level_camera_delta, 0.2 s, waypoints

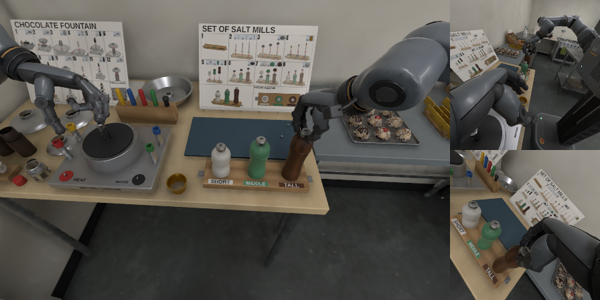R 187 345 359, -1 100 1, -32 -1 95, 24, tips 17 26 123, 25 66 125, 6 67 124, -13 40 67. L -293 283 326, 32 70 -64, -90 0 -44, 56, tips 16 -10 124, 27 -83 125, 6 -83 124, -13 -40 67. Base. Head 0 49. Camera 1396, 0 75 66, 100 0 0

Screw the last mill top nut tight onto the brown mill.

R500500500500500500498t500499500i500497499m500496500r500501499 L500500500500500500499t500501500i500500500m500500500r500500500
